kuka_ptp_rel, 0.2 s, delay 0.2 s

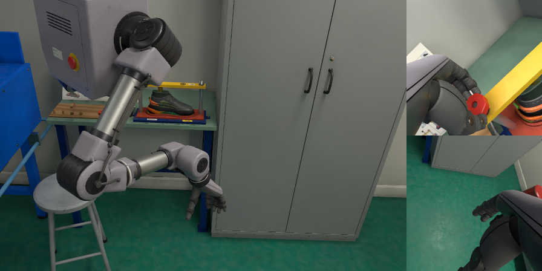R joints -50 6 130 0 -60 0, 142 -299 883, -28 -9 -96, 96 6 -29, 96, tips 15 -12 123, 26 105 124, 5 106 125, -16 106 122, -40 102 103. L joints 8 30 94 8 -71 37, 511 505 993, 0 1 -100, -83 -56 0, 29, tips 15 -26 124, 23 -70 125, 5 -70 125, -12 -41 58, -27 -39 53. Torso joints 599. Base. Camera -503 -903 1691, 63 59 -51, 70 -71 4

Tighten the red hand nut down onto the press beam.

R: PTP_REL {A1 -0.11, A2 0.11, A3 0.02, A4 0.02, A5 0.06, A6 0.10}
L: PTP_REL {A1 3.38, A2 4.66, A3 -5.62, A4 22.36, A5 -1.22, A6 -30.06}
L: GRIP(14.2)
L: SET_thumb({thumb_x -0.7, thumb_y 1.1, thumb_z 0.7})
L: SET_ring({ring_x -0.1, ring_y -1.1, ring_z -0.9})
